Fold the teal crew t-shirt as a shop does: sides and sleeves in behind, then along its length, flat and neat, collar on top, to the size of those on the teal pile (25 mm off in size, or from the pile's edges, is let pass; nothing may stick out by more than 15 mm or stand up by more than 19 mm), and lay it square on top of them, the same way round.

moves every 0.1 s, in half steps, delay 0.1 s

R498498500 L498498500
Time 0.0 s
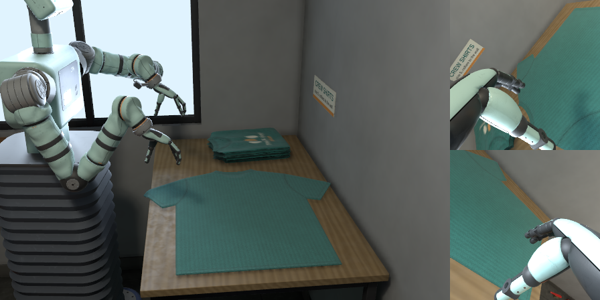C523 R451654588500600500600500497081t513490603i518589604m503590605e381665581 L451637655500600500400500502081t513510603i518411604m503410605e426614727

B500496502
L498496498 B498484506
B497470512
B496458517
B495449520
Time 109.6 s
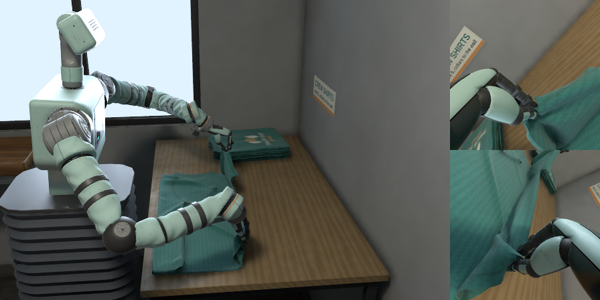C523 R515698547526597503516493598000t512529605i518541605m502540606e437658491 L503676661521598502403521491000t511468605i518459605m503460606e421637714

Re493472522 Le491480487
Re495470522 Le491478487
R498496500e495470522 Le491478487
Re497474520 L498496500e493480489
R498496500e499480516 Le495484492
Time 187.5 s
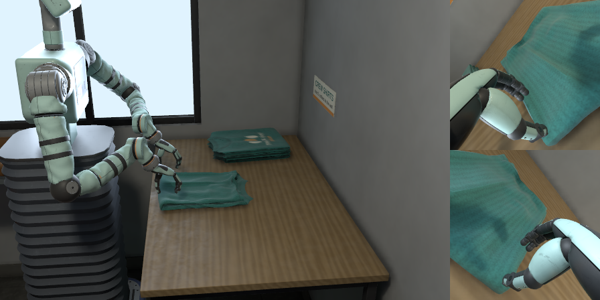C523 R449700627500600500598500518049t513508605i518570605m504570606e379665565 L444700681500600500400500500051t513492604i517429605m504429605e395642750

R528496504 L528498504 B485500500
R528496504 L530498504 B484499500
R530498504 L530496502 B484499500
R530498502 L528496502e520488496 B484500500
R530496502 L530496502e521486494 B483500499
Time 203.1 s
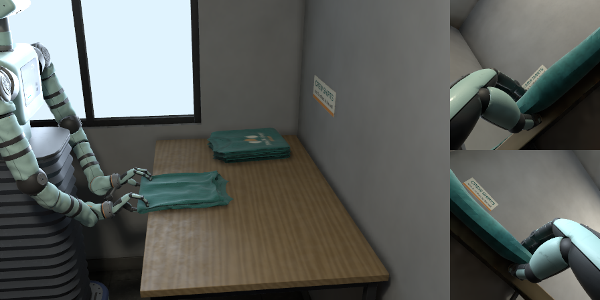C523 R427717625590542509542409504014t513524605i518550606m504550606e348667579 L422717678591542508458591496014t513476604i518450606m504450606e339665710

Rt500505500i500493499m500493499 Lt500495500i500507499
Rt500506500i500492499m500492499 Lt500495500i500508499m500507499
Rt500507499i500491498m500497498 Lt500494500i500509498m500503499
Rt500508500i500496499 Lt500493499i499504498
Rt500508498i499492498m500493497 Lt500496499i499505498m500505497
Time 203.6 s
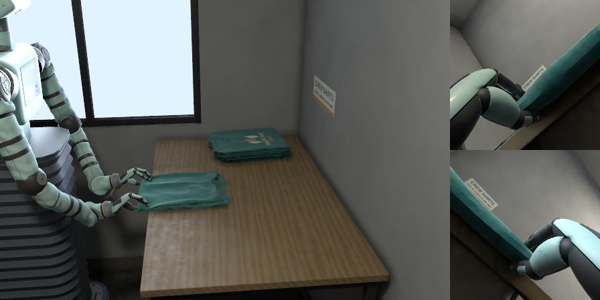C523 R427716625591542509541409504008t513528605i519547607m504549607e348666579 L422716678591541508459591496007t513473605i519454607m504452607e339665710

Rt501514495i498487495m500490496 Lt501489497i498511497m500509497
Rt502521491i498481492m500486495 Lt502482494i498515495m500511496
Rt502521491i498481492 Lt502477492i498518493m500512495
hold
hold
Lt503479491
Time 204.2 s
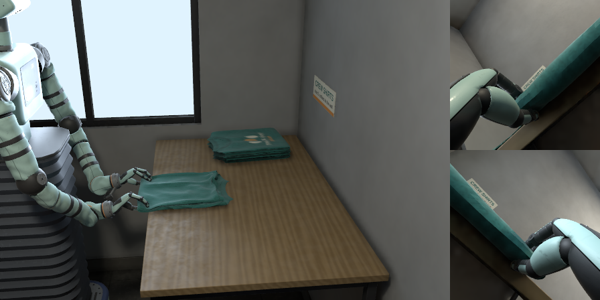C523 R427716625591541509541409504005t513529605i520546607m502547607e348666579 L422716678591541508459591496003t512470605i517454606m502454607e339665710

hold
hold
hold
Lt503479492
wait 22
R500494500500500502500 L500494502500500502500
R500484500500500504500 L500484502500500504500
R500478500 L502476502
R502472500500500502500 L502472502500500502500
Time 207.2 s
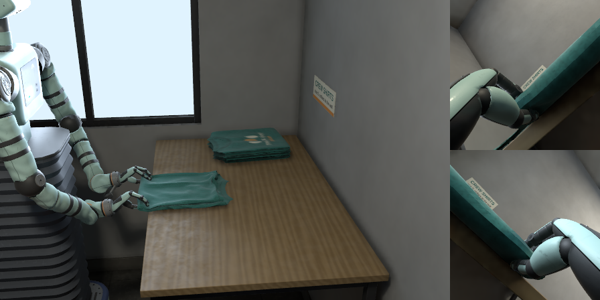C523 R427714625590543508543410504004t513529605i520545606m502546607e347666575 L423713678590543508457590496002t512470605i517455606m502455607e338665714

R504466500500500504500 L504466500500500502500
R506462498500500504500 L506462500500500504500m502510495
R508462501500500502500 L508462503500500504500
R510462501500500502500 L510462503500500502500
R512462501500500504500 L512462501500500502500
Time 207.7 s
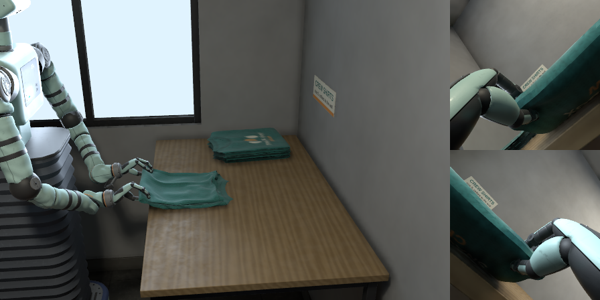C523 R430705625588546508546411504004t513529605i520544606m502546607e347665568 L425704678588546508454589496002t512470605i517455606m503455607e338663722

R514464501500500504500 L514464501500500504500
R514466499500500502500 L514468503500500504500
R512470501500500502500 L512470501
R512476501500500502500 L510474501500500500500
R510480501 L510480501500500502500
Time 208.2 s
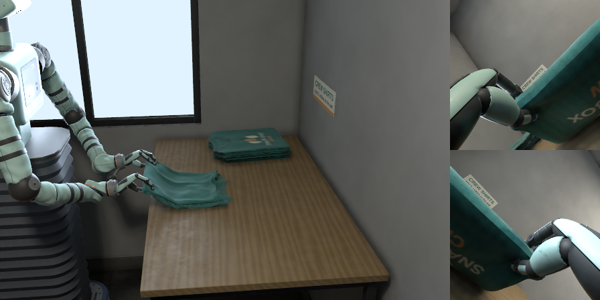C523 R433697626587550508549413505004t513529605i520544606m502546607e349664564 L429697679587549508451587495002t512470605i517455606m503455607e339662726

hold
L500494500
hold
R498496500
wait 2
R502490500500500502500e511496493 L502490500e510494507
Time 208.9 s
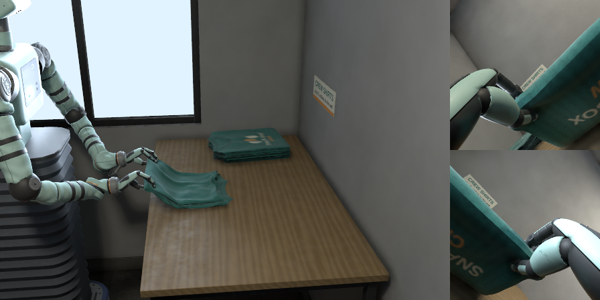C523 R435695626586550508549413505004t513529605i520544606m502545607e349664564 L430695679586550508450587495002t512470605i517455606m503455607e340661727

R506482500e513494491 L506482500
R508478501 L508478501500500502500
R510474501500500502500 L510474501
R510470501 L510470501500500502500
R510468501500500502500 L510470503
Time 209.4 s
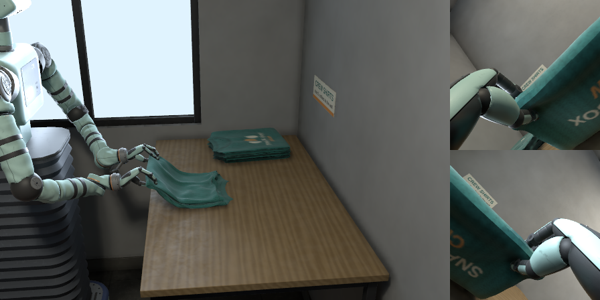C523 R437691626585551508551414505004t513529605i520544606m502545607e352662561 L432691679586551508449586495002t512470605i517456606m503455607e342659730

R512468501500500502500 L512468503500500502500
R514466501500500502500 L514464501500500502500
R514464501500500502500 L514462501500500502500
R514460501500500502500 L514460501500500502500
R516458501500500502500 L514458501500500504500
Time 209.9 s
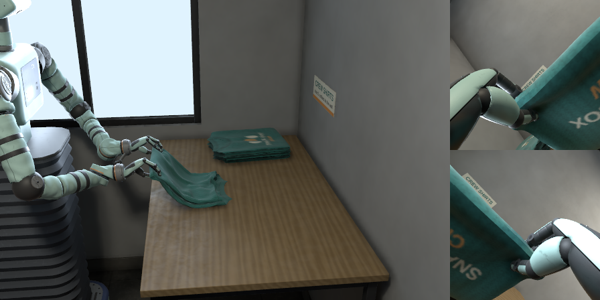C523 R441682626584554507553416505004t513528605i520544606m502545607e354661560 L436682679584553508447585495002t512470605i517456606m503455607e345657733

R516458501500498504500 L516458501e517484513
R516456501 L516456501500500502500
R516454501500500502500 L516454501500500504500
R516452501500500504500e522488496 L516454501500500504500
R516452501500500504500e524486496 L516452501500500504500
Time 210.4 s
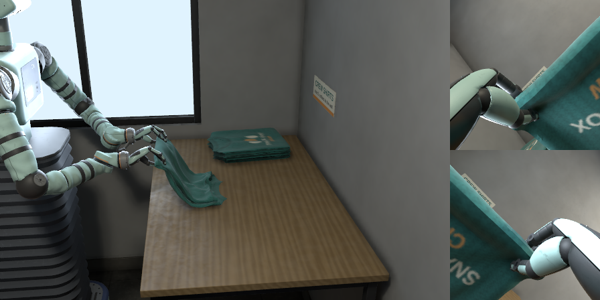C523 R446671627582557508556418505004t513528605i520544606m502545607e359658558 L441671680582557508444582495002t512470605i517456606m503455607e349653735

R516450501500500504500e522488498 L514450501500500504500
R514450501500500506500e522488500 L516450503500500504500
R514450501500500506500e524486500 L516450503500500504500
R516450501500500504500 L516450501500500504500
R516450501500500504500 L514450501500500506500
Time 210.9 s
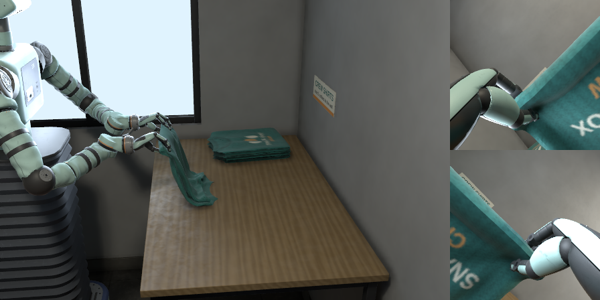C523 R451658627579561508561421506004t513528605i520544606m502545607e365654558 L446658680579560507440580494002t512471605i517456606m503455607e354649737

R514452501500500506500 L514450501500500506500e526480504
R514452501 L514450501500500504500e526478504
R514452501500500504500 L514452501500500504500e524480502
R514452501500500504500 L514454501500500504500
R512454501500500504500 L512456501500500504500
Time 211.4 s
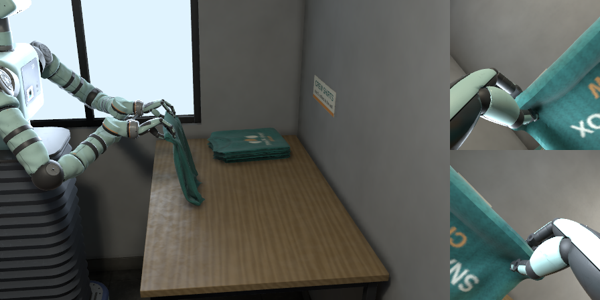C523 R456646628576565507564424506004t513528605i520544606m502545607e372651559 L451646681576564507436577494002t512471605i517456606m503455607e360644738

R510456501500500504500 L510456501500500504500
R510458501500500504500e526480506 L510456501500500504500
R510460501500500504500e526480506 L510458501500500504500
R508462501500500504500e524484508 L508462501500500504500
R508464501500500504500e521486510 L508464503500500504500
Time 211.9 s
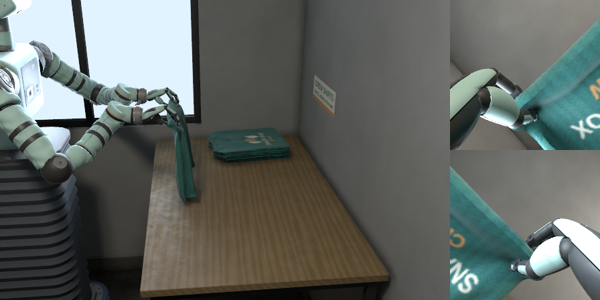C523 R459635628573568507567426506004t513528605i520544606m502545607e378646561 L454635681573568507433574494002t512471605i517456606m503455607e366640737

R508466501500500504500e519486509 L508466503
R506468500e516486507 L506468500500500502500
R504472500500500502500e514486507 L504472500
R502474500 L504474500500500502500
R502476500500500502500 L502478500
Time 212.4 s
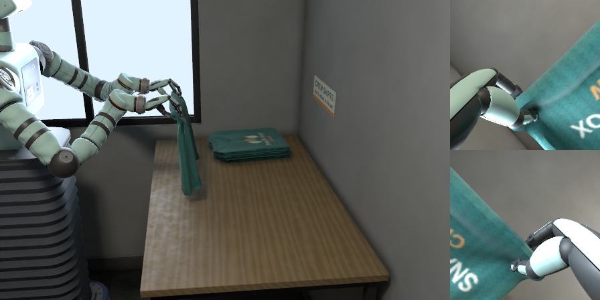C523 R461628628571570507570429506004t513528605i520544606m502545607e382643563 L456628681572570506431572494002t512471605i517456606m503455607e369636736

L500486500
hold
R498496500 L498496500500500500500
hold
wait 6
R495496512500502500500 L497496512
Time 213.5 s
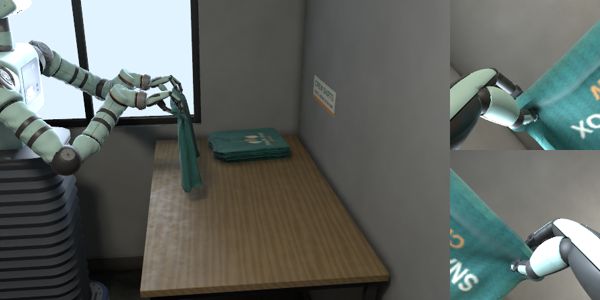C523 R462626628570571507570429507004t513528605i520544606m502545607e383642564 L457625681571570506430571494002t512471605i517456606m503455607e370635736

R492496525500504500500 L496496528500502500500
R487496539500504500500 L495498540500504500500e485482543
R485496547500504500500 L495498548500506500500
R486496549500504500500 L496496552500506500500
R487496547500506500500e507500549 L497494548500504500500
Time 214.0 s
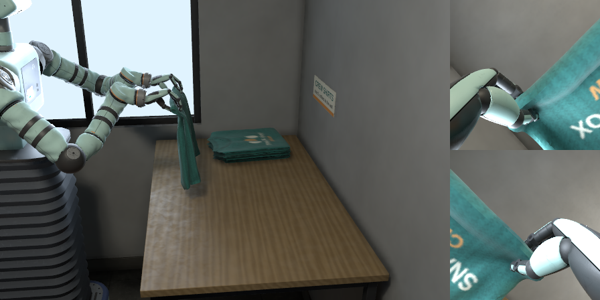C523 R460626637570571505571429504004t513528605i520544606m502545607e384644575 L457626691571570504430571496002t512471605i517456606m503455607e365631747

R487496539 L495496538500504500500
R490496529500504498500 L496496530500504500500
R493496516 L497496516
R496496502500500500500
R498498496
